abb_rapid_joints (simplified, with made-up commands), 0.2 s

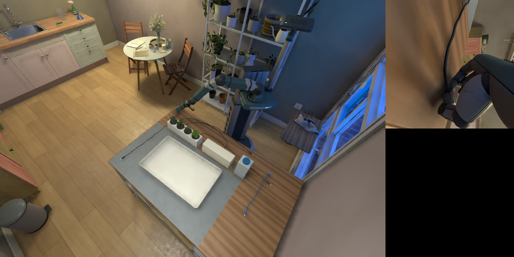R joints 100 74 69 -16 -55, -83 -733 821, -56 -34 -75, 52 -85 0, 2, tips 18 34 106, 18 58 107, 6 44 66. Torso joints 708. Base. Camera 1270 -690 2159, -63 6 -77, 8 100 2
MoveAbsJ [99.6,73.9,69.2,-16.2,-55.3], v10, fine, tool0;
g_MoveTo 2.2;
Set_thumb [17.6,33.9,105.8];
Set_index [18.4,57.7,107.4];
Set_middle [6.5,44.5,65.7];
Set_torso [707.5];
Set_base [0.0,0.0,0.0];

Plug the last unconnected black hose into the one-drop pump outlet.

MoveAbsJ [99.7,74.1,69.1,-16.2,-55.2], v10, fine, tool0;
g_MoveTo 0.2;
Set_thumb [18.7,41.9,101.8];
Set_index [20.4,48.8,103.4];
Set_middle [6.5,44.5,63.6];
